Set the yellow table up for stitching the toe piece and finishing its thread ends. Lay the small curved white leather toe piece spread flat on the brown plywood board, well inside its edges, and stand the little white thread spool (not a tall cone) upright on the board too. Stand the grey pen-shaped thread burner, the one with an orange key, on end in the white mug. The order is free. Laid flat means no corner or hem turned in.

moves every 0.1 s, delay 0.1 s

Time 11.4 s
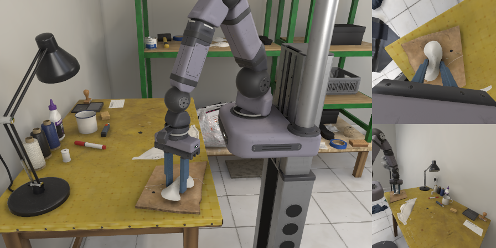C525 R491638434497600495417500555040e524501458

R500500500500500500540
R500500500500500500540
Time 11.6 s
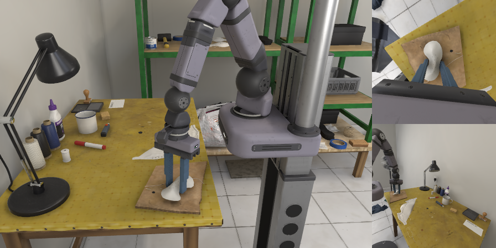C525 R491638434497600495417500555040e524501458

R500500500500500500540
R500500500500500500514
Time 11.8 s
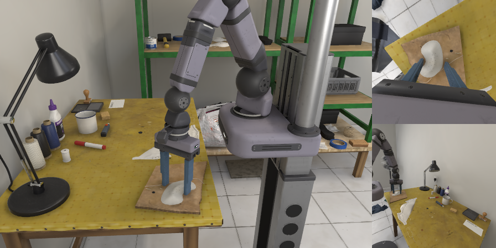C525 R491638434497600495417500555080e524501458

hold
hold
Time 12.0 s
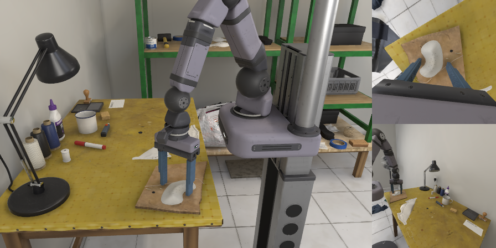C525 R491638434497600495417500555084e524501458

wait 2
R499495500
R498490501
R493483504
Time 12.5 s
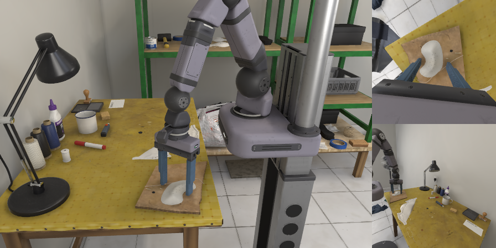C525 R491637434497600495417500555084e525500459

R485478507500501501500
R475478513499503502500
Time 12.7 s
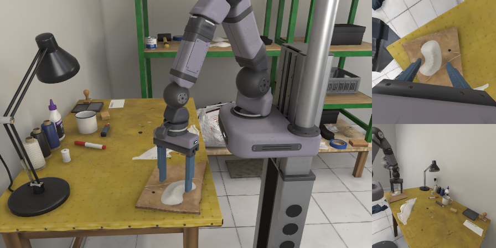C525 R489634434497600495417500555084e526499460

R466481518498505502500
R457487521497507504500
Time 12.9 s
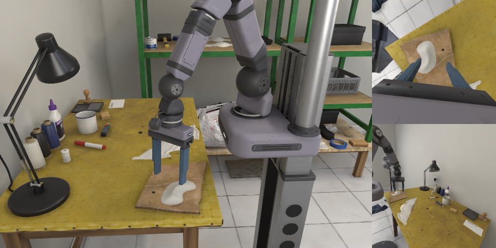C525 R484629437495600495418499557084e528498464

R452494524496509506500
R450498525496510506500
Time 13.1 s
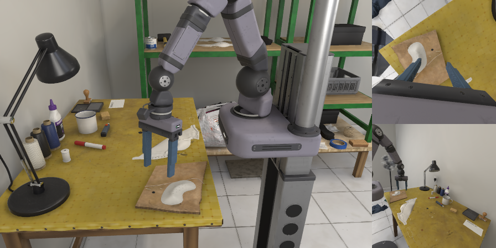C525 R475626442493599492421499561084e527498466

R450498525496511506500
R450499525496511507500
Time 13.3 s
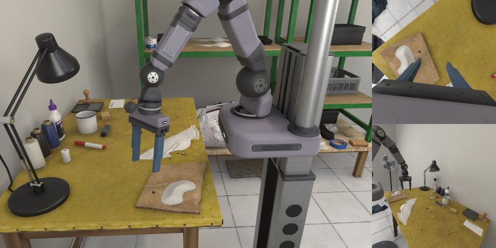C525 R464625447488599489426498567084e523499469

R450499526495510507500
R450498526495510507500
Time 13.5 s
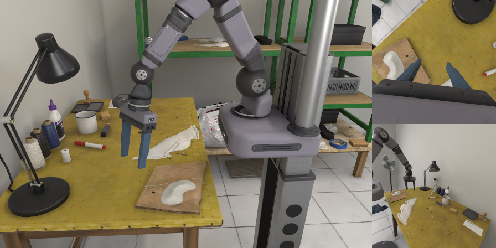C525 R453625453482598487432497573084e518501471

R449498526496511507500
R450498525496511507500
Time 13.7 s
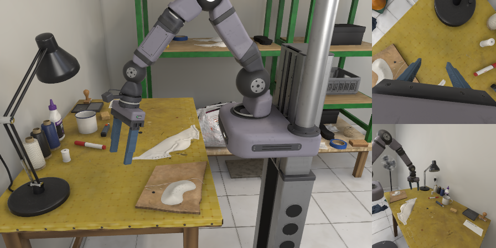C525 R442624459476596485438497578084e513503474

R450498525496511507500
R450498526496510507500
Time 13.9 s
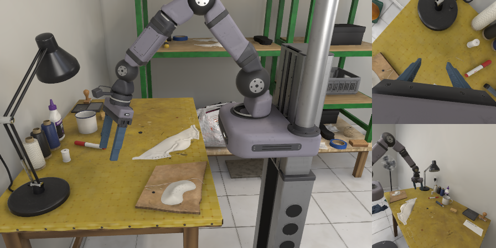C525 R431624464471594484445497583084e509507476

R450498526495510507500
R451499525495510506500
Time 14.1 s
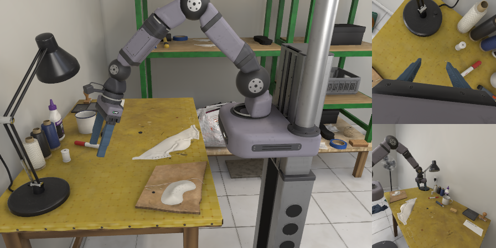C525 R420623470465592483451497587084e504510479

R453501523496510506500
R460505517497508505500
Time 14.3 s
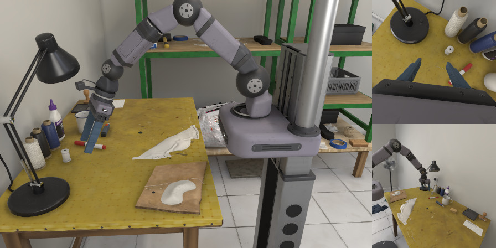C525 R409623476460590483458499591084e499515482

R469507511498506504500
R481508505499503503500
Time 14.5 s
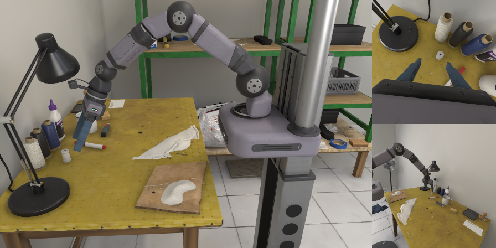C525 R400624480456588483464500593084e495520484

R490507501
R496504500
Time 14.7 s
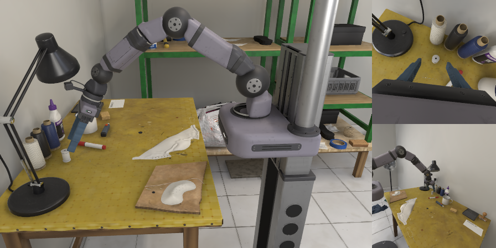C525 R395626481454587483467500594084e492524485

hold
hold
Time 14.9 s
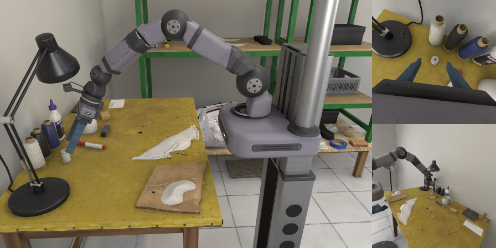C525 R394627481453587483467500594084e491525485

hold
R498503500500501500470
R496508499
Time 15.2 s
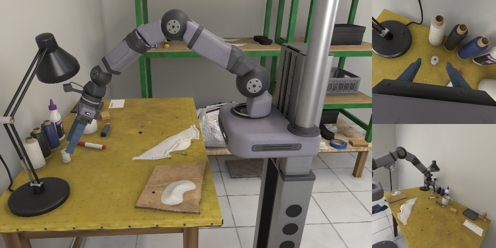C525 R394627481453587483467500594084e491525485

R493513499500500500500
R492516498
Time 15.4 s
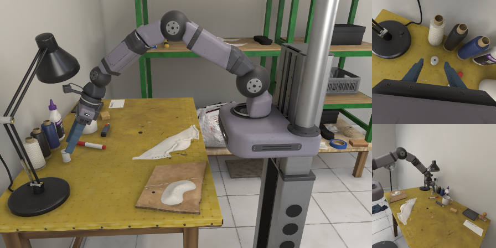C525 R393629481453587484468500595055e490526484

R491516498
R491515497
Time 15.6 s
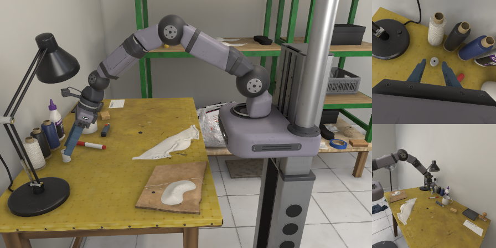C525 R391633481453587484467500594054e487531484

R494512498
R496507499
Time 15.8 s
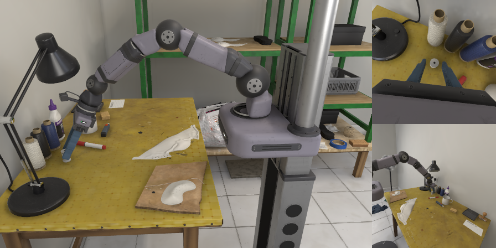C525 R389635480453587484467500594054e486533484

R498503500
hold
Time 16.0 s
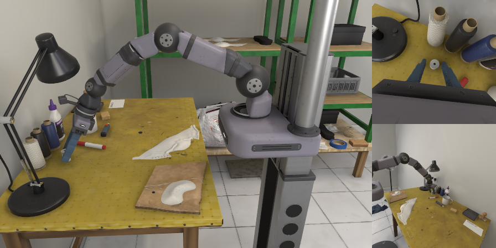C525 R388637480453587484467500594054e485535484

hold
hold
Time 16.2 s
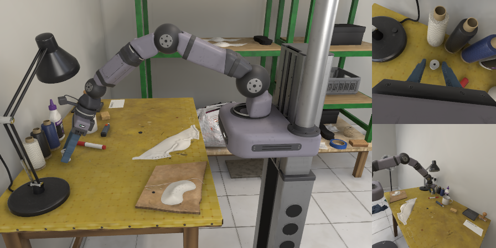C525 R388638480453587484467500594054e485535484

R500499500500500500467
hold
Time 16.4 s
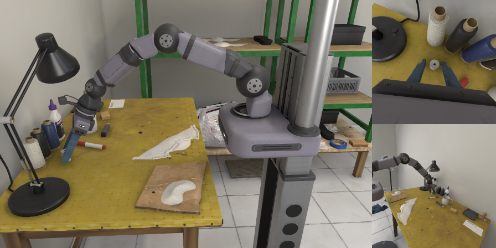C525 R388637480453587484467500595051e485535484

hold
hold
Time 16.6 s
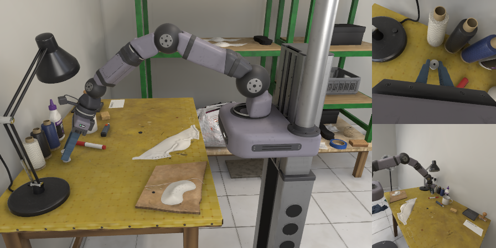C525 R388637480453587484467500594027e485535484

hold
R500500500500500500493
R500500500500500500504
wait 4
R502496500
R505491501
R510484501500499500500
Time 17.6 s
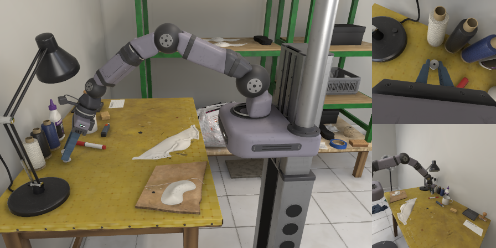C525 R388637480453587484467500594027e486534484

R516479500500498500500
R524478498500496500500
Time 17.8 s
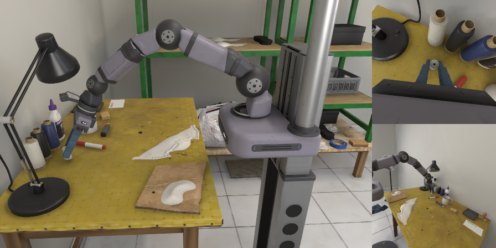C525 R390634480453587483467500594027e488531484

R529481494500492499500
R532488490500488499500
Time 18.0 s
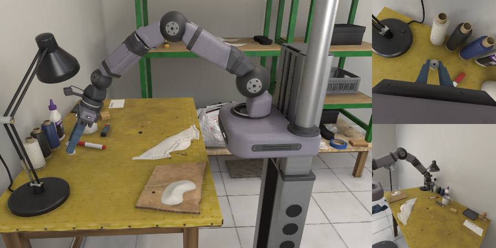C525 R395629480453586482464500593027e491524484

R533495487500484499500
R536499485500481500500
